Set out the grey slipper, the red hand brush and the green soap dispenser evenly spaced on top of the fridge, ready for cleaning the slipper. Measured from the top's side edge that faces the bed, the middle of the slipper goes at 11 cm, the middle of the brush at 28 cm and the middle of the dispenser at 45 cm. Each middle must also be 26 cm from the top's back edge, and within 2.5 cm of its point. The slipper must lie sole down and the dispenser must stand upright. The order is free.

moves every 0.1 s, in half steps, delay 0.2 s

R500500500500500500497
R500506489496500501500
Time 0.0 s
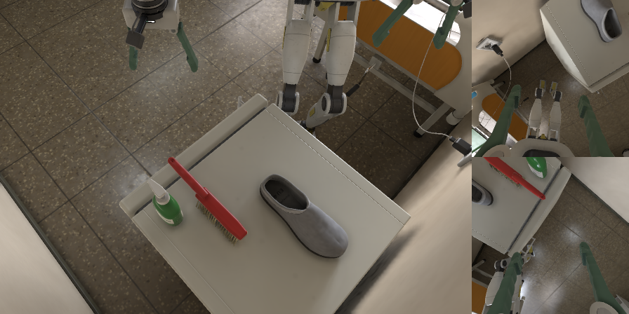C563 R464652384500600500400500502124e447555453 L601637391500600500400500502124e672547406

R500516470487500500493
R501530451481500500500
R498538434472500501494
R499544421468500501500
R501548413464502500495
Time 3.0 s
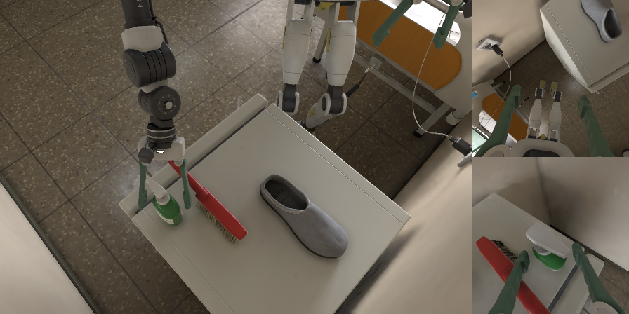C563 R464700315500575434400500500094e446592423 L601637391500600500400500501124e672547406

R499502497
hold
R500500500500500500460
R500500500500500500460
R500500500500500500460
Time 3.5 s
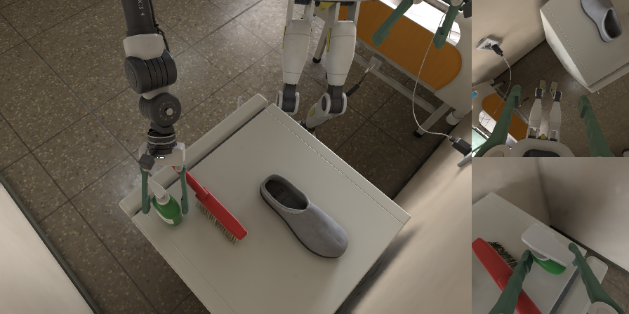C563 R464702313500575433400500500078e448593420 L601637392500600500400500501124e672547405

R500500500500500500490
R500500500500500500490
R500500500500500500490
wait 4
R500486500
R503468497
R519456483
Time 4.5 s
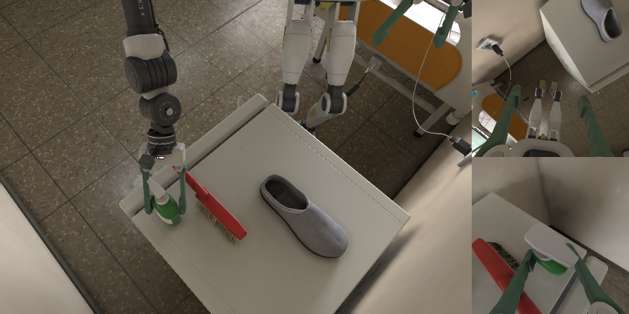C563 R464702313500575433400500500065e448593420 L601637391500600500400500501124e672547405

R535454468
R554472451
R568490440
R574504435499502502500e555520441
R574504435e549536447
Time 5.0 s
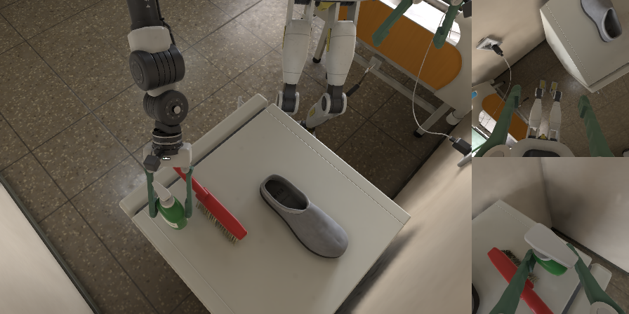C563 R471693307500575433400501500065e452589416 L601637392500600500400500501124e672547405

R568506440e549536454
R562504446e549528458
R556500452498500499500e542530466
R548502460e536534470
R537502469e526530480
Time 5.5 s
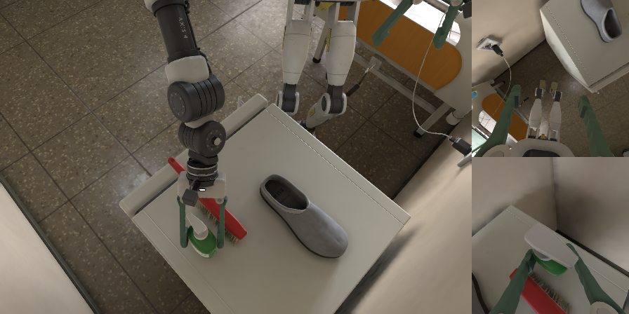C563 R489695290499575433400500501065e467596402 L601637391500600500400500501124e672547406

R528500476e512536490
R515500488e505528493
hold
R500498500
hold
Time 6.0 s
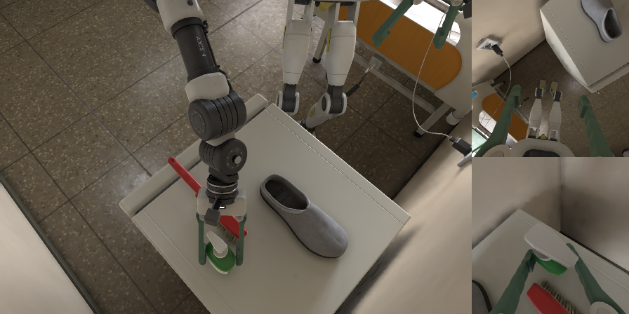C563 R498696282499575433400500501065e473605397 L601637391500600500400500501124e672547406

R500500500
R500510500
R500522500e501522498
R499526502e498526499
R499522502e497520501
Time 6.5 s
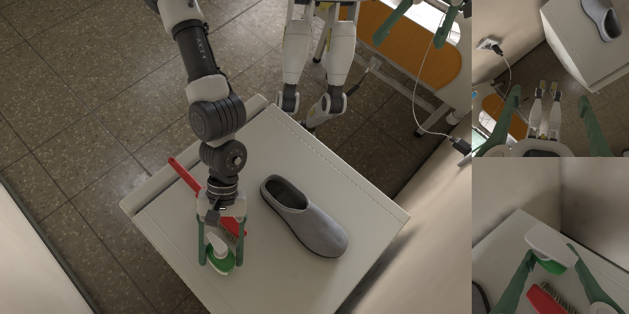C563 R498698282499574433400500501065e473606397 L601637391500600500400500501124e672547405

R499514502e501512498
R502508501500500500528e500510500
hold
hold
hold
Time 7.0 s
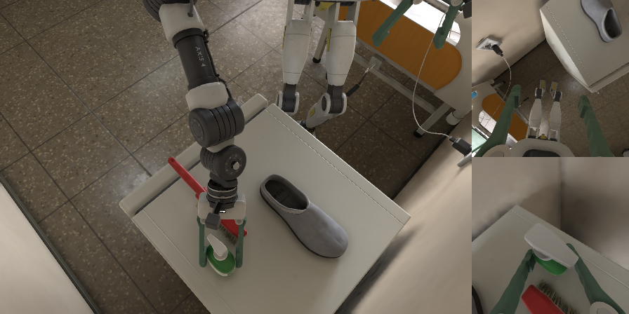C563 R499702282499574433400500501066e473611397 L601637391500600500400500501124e672547405

hold
hold
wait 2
R501480509
R503460520500498500493
R514444537500494500500
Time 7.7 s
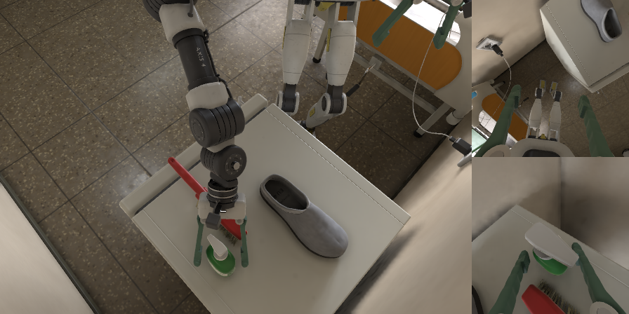C563 R499702282499574433400500501094e473611397 L601637391500600500400500501124e672547405

R530444553500488500480
R549450564500478500500
R565466574501470498483
R574478578503466499500
R576486578502464501484
